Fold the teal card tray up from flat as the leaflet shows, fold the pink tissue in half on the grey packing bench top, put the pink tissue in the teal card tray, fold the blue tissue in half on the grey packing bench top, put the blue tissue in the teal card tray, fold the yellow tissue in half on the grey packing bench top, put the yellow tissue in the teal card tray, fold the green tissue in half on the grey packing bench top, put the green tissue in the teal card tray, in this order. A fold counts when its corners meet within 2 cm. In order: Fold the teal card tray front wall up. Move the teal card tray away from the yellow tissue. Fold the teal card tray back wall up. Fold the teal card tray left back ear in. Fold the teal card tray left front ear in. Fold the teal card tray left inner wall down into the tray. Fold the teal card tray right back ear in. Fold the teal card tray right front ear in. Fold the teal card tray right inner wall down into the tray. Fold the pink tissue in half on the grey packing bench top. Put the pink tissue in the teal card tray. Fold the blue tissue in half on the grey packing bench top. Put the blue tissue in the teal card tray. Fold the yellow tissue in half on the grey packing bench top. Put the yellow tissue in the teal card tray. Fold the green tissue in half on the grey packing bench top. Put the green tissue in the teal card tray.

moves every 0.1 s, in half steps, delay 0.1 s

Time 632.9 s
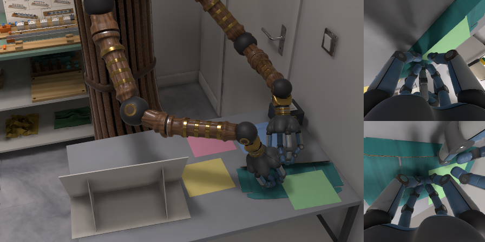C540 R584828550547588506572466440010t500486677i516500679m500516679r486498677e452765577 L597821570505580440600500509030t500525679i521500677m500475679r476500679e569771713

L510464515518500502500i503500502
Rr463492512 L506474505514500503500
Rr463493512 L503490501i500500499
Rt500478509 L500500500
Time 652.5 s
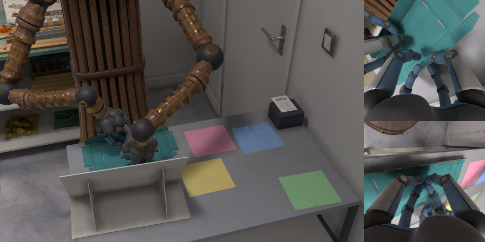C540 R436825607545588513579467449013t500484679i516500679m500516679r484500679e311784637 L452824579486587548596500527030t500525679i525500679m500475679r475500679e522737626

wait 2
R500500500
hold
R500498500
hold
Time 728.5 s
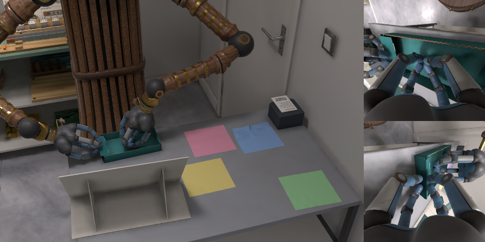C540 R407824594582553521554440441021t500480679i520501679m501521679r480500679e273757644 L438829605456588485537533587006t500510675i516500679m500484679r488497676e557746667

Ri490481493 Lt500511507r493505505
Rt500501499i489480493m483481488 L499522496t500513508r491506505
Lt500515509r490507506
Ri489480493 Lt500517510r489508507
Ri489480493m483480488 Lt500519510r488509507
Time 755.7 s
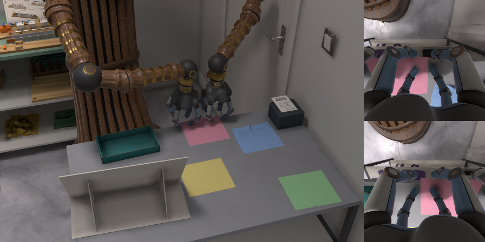C540 R496829645492599508587510452055t500462679i537500678m500537679r463500678e408740596 L534829655502599511548490587056t500537678i538500679m500462679r463500679e577713730

hold
Lm502498501
hold
Lm502499501
R497502502497500499500 L498504504497500499500m501499501
R493504505478500489500m500502500 L498506508475500495500e507498549
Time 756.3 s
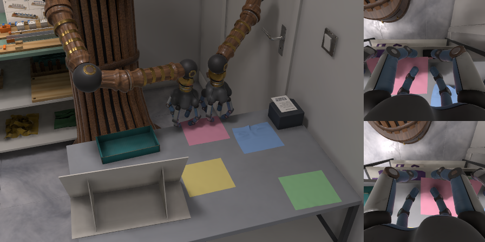C540 R496829645492599508587510452055t500462679i537500678m501537679r463500678e408740596 L534829655502599510548490587055t500537678i538500679m500462679r463500679e577713730

R492506510455500477500 L499508516452502494500e510502602
R493508515447498476500m499502501 L496508519444502492500e500528631
R495508513449498482500m499499500 L495510513446502489500e485558629
R496510508451500485500 L493512507449500486500m499500499
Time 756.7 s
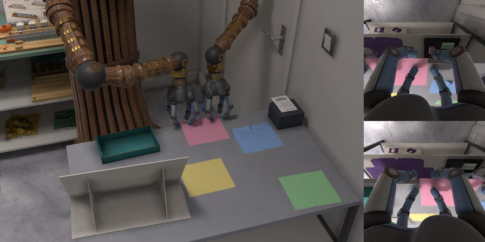C540 R496830646507597477587483453057t500462679i537500678m501539679r463500678e411738597 L534831657506597477549517586056t500537678i538500679m501461680r463500679e578715750

R495514506452500487500e565502542 L493512505451500485500m499501499
R496514505452500487500e566506547 L495510503452500487500
R498512504454500486500e562512552 L494510502452500487500
R497512502455500487500t500501500m500499500e557518558 L494510502454500486500m500501499e412592616
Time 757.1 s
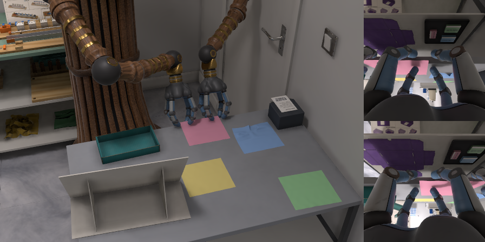C540 R496833645516582445584460464056t500462679i537500678m500538679r463500678e424738605 L534833656515583446552540575055t500537678i538500679m500462679r463500679e569733777

R498510501456500489500t500506500i495500500m500493500r505500500e554522560 L496510501455498487500t500495500i495500500m500507499r506500500e406584603
R499510498458500488500t500512500i489500500m500488500r511500500e550524563 L496508498458498488500t500489500i489500500m500512500r511500500e400578591
R499508498460500488500t500512500i489500500m500487500r511500500e544524560 L496506498460500488500t500489500i489500500m500511500r512500500e403570574
R499502503472500490500t500512500i488500500m500487499r512500500 L493502500470502492500t500489500i488500500m500512500r512500500e426548551
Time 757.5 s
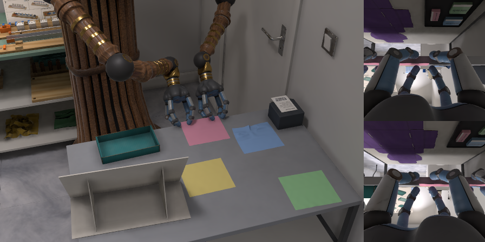C540 R496834644522560423580443479039t500471679i530500679m500530680r469500679e435743617 L534834655522560423556557560040t500529679i531500679m500470679r470500679e550751799

R501498504484500494500t500512500i488500500m500500499r512500500 L492500503482500495500t500489500i488500500m500512500r512500500e453530530
R499496503t500511500i487500500r512500500 L494498502t500488500i487499499m500498499r499500499e484510511
R500498500497500499500t500507499i493500499r500499499 L497496499497500499500t500498499i494498498m501505498r505501498e506496498
R502496499t500505499i493501499 L498496497t500496497i490498495m501511496r511501496e516490491
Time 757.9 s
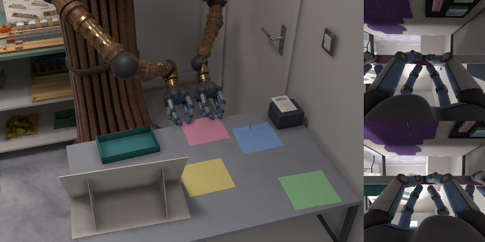C540 R496834645524550417578439485024t500484680i519499680m500527679r480501681e439745624 L533834656524550417558561554021t500517680i520501680m500477679r477499679e540757806

Rt500505497i494501496m500494498r508499496 L496494498t500495497i490499495m500514496r514501496e518488490
R502494499t500507496i491501495m500489497r513500496 L496494501t500496498i492498496m500510496r511501496e518488490
R502494499t500507496i491501494m500489496r514500495 L496496501e516490489
R500494500t500503498i495500497m500495498r508499497 L496496501e516488489
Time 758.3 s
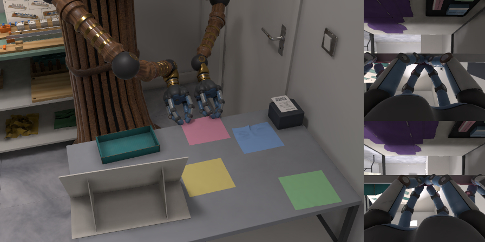C540 R497833646524550417578439486012t500489677i512500677m500521677r485501678e440745624 L533833656523550417558562553007t500513676i513501676m499487676r486499677e543754805

Ri496500498 L497496502e515488490
R498496501t500503499i496500498r506498497
R497496502t500504498i494500497m500499499r507498496 L498496504t500501500i500499500m501501500r501500499
R497494502i495500497 L498494504t500501501r501500500
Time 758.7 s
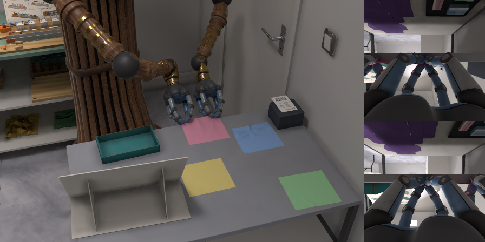C540 R497833646524550417578439486009t500489677i512501677m500518675r487502677e440745624 L532833656523550417558562553006t500513676i513501676m499488676r487500677e546752803

R497494502t500501500i498499500m500503502r503498499
Ri499499500 L498496501m500501500r502500499
R498498501 L497496502t500499500
Ri497499499m501500500r504498498 Li499499500
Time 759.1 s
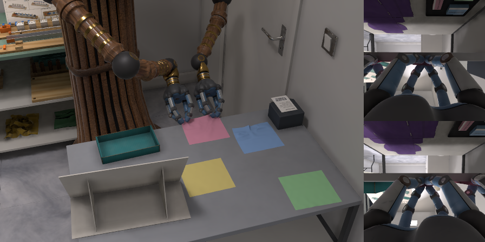C540 R497832646524550417578439486011t500489678i512501677m500520677r486502678e440745624 L532832656523550417558562553008t500514677i514501676m500487676r488500677e546752804

Rt500502499 Li498500500m500502499r502500499
Lt500499499i498500499m500503499r503500499
hold
Lt500498499i498499498
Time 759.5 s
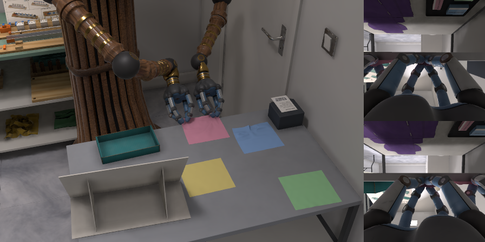C540 R497832646524550417578439486011t500489678i512501678m500520676r487502678e440745624 L532832657523550417558562553007t500514677i513501676m500487677r488500677e546752804

Li497499499m500503498r503500498
Lr503500498
Li497499499m500503498
L497496499t500498499r504501498e495506503
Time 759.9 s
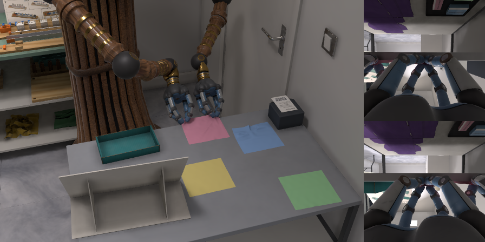C540 R497832646524550417578439486011t500489678i512501678m501520676r487502678e440745624 L532832657523550417558562553006t500513677i513501676m499488676r488499676e546752804

Li497499498m501504498e495506503
hold
Lm501505498
Li496499498r505500497
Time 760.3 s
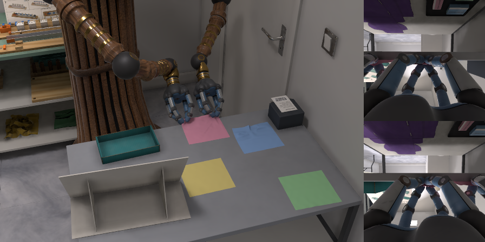C540 R497832646524550417578439486011t500489678i512501678m501520676r487502678e440745624 L532832656523550417558562553006t500513677i513501676m500488676r488500677e545753804

Lt500497499
Lm500505497
R497490502506500501500 L498490501504500499500i495499498r506501497
R497472502515502504500 L498470501515500504500t500497499m500506497
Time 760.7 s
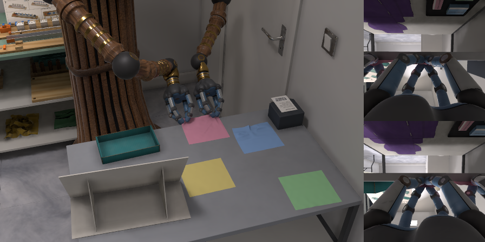C540 R497832646524550417578439486011t500489678i512501678m501520676r487502678e440745624 L532832656523550417558562553005t500513677i513501676m500488677r488499677e545753804

R498456504527502508500 L498456504527500508500t500496498i495499497r507501497
R497448507537500511500i497499498r504498498e469458441 L496450508536500509500i494499497m501508496r508501496
R495446511540500512500t500503498i496499497m499498499r506498497e463460438 L492446510542500512500t500495497i493499496r509501495
R493442515541500511500t500504498i494499497m499497499r507498497e456468443 L492440513544500511500
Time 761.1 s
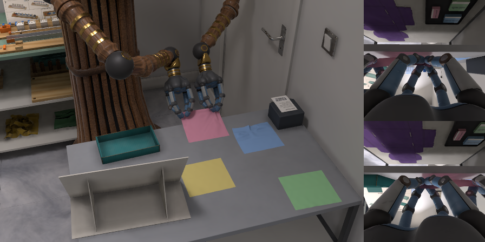C540 R496823648520569430581449473011t500489678i511501677m501519676r487502678e435739614 L532823658520568429554552565005t500513677i512501676m499488677r488499677e563735792

R491440516542500512500t500505497i494499497m500496498r508498496e452476448 L491438516544500511500
R493436515541500513500t500506497i492499496m500495498r509498495e454478454 L491436516542500512500
R495434513540500512500i492499495r510498494e458482461 L492434513541500511500
R495432513537500511500t500506497m500496498e462484466 L494432512538500510500
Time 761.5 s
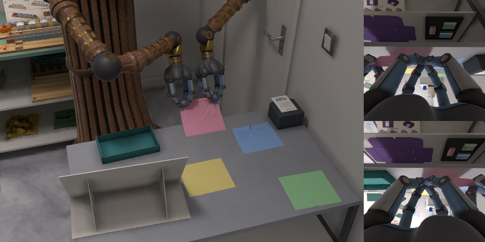C540 R495811652513588454585467460007t500490678i510501677m499517675r488503677e426733603 L531811662513588454551534579004t500512677i511501676m499488677r488499677e578703768

R496434508533500509500e465486471 L495432506536500509500
R501436497529500507500m501496498e467484474 L498434497531502510500
R505454475527500508500r509497495 L505452475528500510500e483414422
R512478450527502508500 L514476449527500508500e489468420
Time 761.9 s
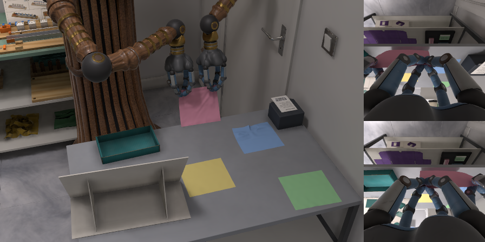C540 R495797653507597476587482454007t500490678i510501677m499517675r488503677e418729596 L531797663507597476549517585004t500512677i511501676m499488677r488499677e578671748

R519502429527502508500 L518500427528500510500e490496400
R523516414527500508500t500505497i494499497m501498499r507497496 L522514412527500508500
R524526408523500506500t500504498i495499498m501499500r506497497 L523522406525500507500
R523532409519500504500t500503498i496499498m501500500r505497497 L523530409521500505500
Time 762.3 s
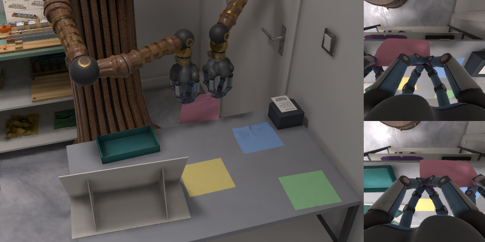C540 R499798637501600497587498451007t500490678i511501677m499517675r488503677e408730592 L535799647501600496549503587004t500512677i511501676m499488677r488499677e576668728

R522538412514500503500t500504498i494499497m501498499r506497497e487510499 L523538414514500503500e484558409
R523544414508500502500t500505497i493499496m501497498r508497496e499506503 L522544415508500502500e478560415
R521550418503500501500t500506497i492499495m501496498r509497495e506510505 L524550418e478564423
R519556422i491499495m501495498e508514509 L522556422e478568433
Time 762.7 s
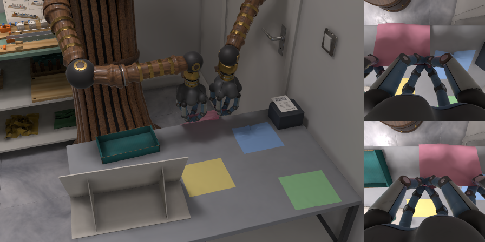C540 R505808618497600507587506452008t500490678i511501677m499517676r488503677e404732591 L540808628497600507549495587004t500512677i511502675m499488677r488499677e572679709

R517558433495500496500r509497495e510514510 L517558433495500496500e480564446
R514558447489500495500 L514558447489500495500e485554464
R505540479478500493500t500507496 L507540478480500492500
R494514512467500491500 L497514514468500488500
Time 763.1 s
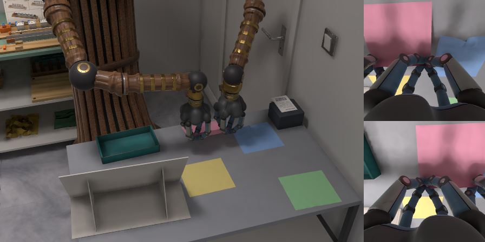C540 R509821604499600503587503451007t500490678i510501677m499516676r489503677e406735593 L544821614498600503549498587004t500512677i511502675m499488677r488499677e568692697

R486492543462500487500 L489490544462500487500
R480484560465500488500e499494498 L480484560463500489500
R486488543478500493500r509497495 L483486543475500495500
L490494517490500500500
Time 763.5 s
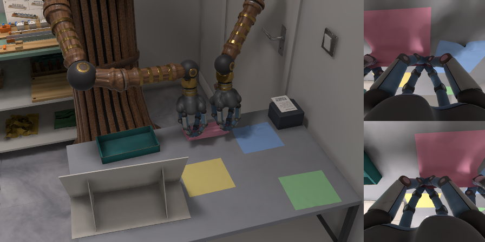C540 R506819612507597478587484453007t500490678i510501677m499516676r489503677e404735592 L542820622507597479549515586004t500512677i511502675m499488677r488499677e573688710

Rt500505497i493499496m501498498r507497496
R498502497500500500500t500503498i497499498m501501500r504497498
R497498502t500502499i498499499m501502501r503497499
hold
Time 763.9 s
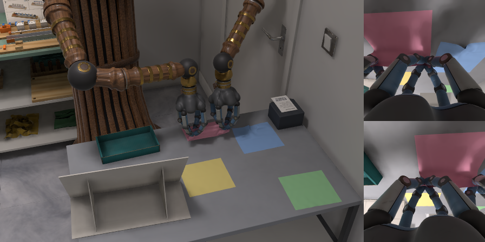C540 R506820612507597477587483453008t500490678i511501677m499517675r489503677e405735592 L542820622506597477549517585004t500512677i511502675m499488677r488499677e575688713

hold
hold
hold
hold
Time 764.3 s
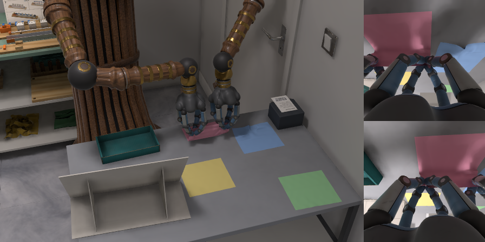C540 R506819613507597477587483453010t500489678i511501677m500518676r488502678e405735592 L542819623506597477549517585005t500512677i511502675m499488677r488499677e575688714

hold
hold
hold
hold
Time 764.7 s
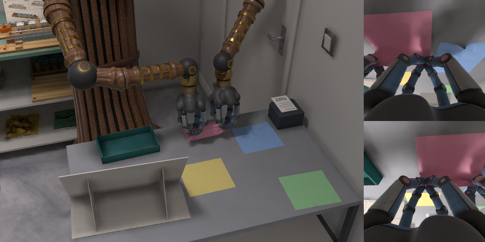C540 R506819612507597477587483453010t500489678i511501677m500518676r488502678e405735592 L542819623506597477549517585005t500512677i511502675m499488677r488499677e575688713

hold
hold
hold
hold
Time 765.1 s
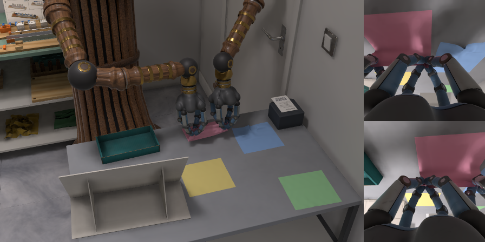C540 R506819612507597477587483453010t500489678i511501677m500518676r488502678e405735592 L542819623506597477549517585004t500512677i511502675m499488677r488499677e575688713

hold
hold
R492498520485496496500 L493498522487496495500
R484496537473494492500e508502504 L486498543472494490500e525556590
